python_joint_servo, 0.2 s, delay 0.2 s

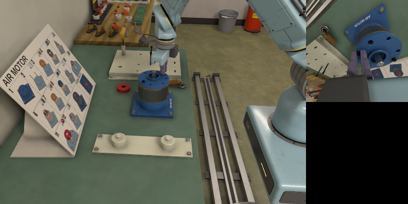R joints 1 39 -39 115 26 45 123, 459 -229 112, 0 -2 -100, 32 95 -2, 8. Torso joints 585. Base. Camera 463 624 574, 3 -81 -58, -100 -5 2
arm.servo_j([0.011, 0.676, -0.686, 2.002, 0.448, 0.794, 2.148])
arm.gripper.move(0.008)
torso.move(0.585)
base.move(0.000, 0.000, 0.000)

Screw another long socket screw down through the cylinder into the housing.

arm.servo_j([-0.116, 0.754, -0.877, 2.016, 0.614, 0.886, 2.616])
arm.gripper.move(0.023)
